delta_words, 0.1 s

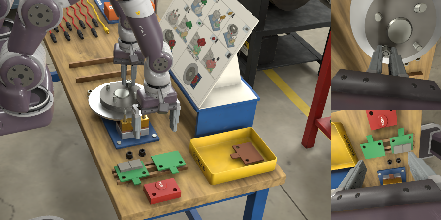R 23 909 1153, 0 100 0, -93 0 -36, 94. L -63 967 1470, 0 100 1, -100 0 0, 18. Base. Camera 1070, 3 59 81, 100 -6 0

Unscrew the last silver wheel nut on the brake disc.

R right 0 L left 1 ccw 26 close 18 B500500500
